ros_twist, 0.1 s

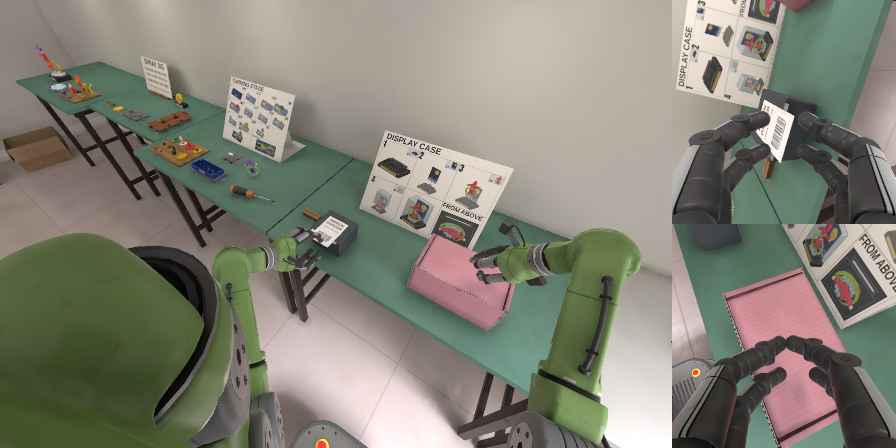R 609 -65 175, 29 47 -83, 90 -44 7, 0, tips 18 -4 147, 18 10 147, -18 34 146, -18 -5 147. L 488 351 113, 85 -25 -47, -52 -19 -83, 27, tips 19 21 146, 18 -22 147, -18 -22 146, -18 22 147. Base. Head 31 46. Camera 101 43 722, 59 36 -72, 52 -86 0

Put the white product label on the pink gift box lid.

right_twist: {linear: {x: 0.133, y: -0.108, z: -0.004}, angular: {x: 0.51, y: -0.01, z: 0.39}}
right_gripper: {position: 0.000}
right_thumb: {thumb_x: 0.000, thumb_y: 0.032, thumb_z: -0.017}
right_index: {index_x: 0.000, index_y: -0.008, index_z: -0.018}
right_middle: {middle_x: 0.000, middle_y: -0.050, middle_z: 0.001}
right_ring: {ring_x: 0.000, ring_y: 0.044, ring_z: -0.020}
left_twist: {linear: {x: 0.006, y: 0.049, z: -0.048}, angular: {x: 0.52, y: -0.49, z: 0.10}}
left_gripper: {position: 0.027}
left_thumb: {thumb_x: 0.000, thumb_y: 0.000, thumb_z: 0.000}
left_index: {index_x: 0.000, index_y: 0.000, index_z: 0.000}
left_middle: {middle_x: 0.000, middle_y: 0.000, middle_z: 0.000}
left_ring: {ring_x: 0.000, ring_y: 0.000, ring_z: 0.000}
cmd_vel: {linear: {x: 0.000, y: 0.000}, angular: {z: 0.00}}
head: {pan: 0.00, tilt: 0.00}
